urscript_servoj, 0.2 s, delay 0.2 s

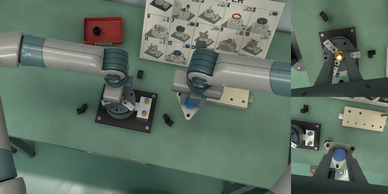R joints 120 32 -117 120 -72 69 83, 501 -137 202, 0 0 -100, -8 -100 0, 37. L joints 100 27 -105 115 93 -76 -8, 518 82 116, 0 0 -100, 100 -8 0, 29. Torso joints 679. Base. Camera 119 -40 1328, 32 3 -95, 13 -99 1
servoj([2.1000, 0.5648, -2.0473, 2.1031, -1.2610, 1.2088, 1.4505]) # right
rq_move(182) # right
servoj([1.7434, 0.4759, -1.8402, 2.0123, 1.6302, -1.3349, -0.1391]) # left
rq_move(197) # left
set_torso([0.679])
set_base([0.000, 0.000, 0.0000])

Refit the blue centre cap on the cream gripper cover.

servoj([2.0958, 0.5407, -2.0400, 2.0943, -1.2571, 1.2051, 1.4652]) # right
rq_move(254) # right
servoj([1.7811, 0.5001, -1.8155, 2.0345, 1.6663, -1.3627, -0.1625]) # left
set_base([0.000, 0.000, 0.0002])
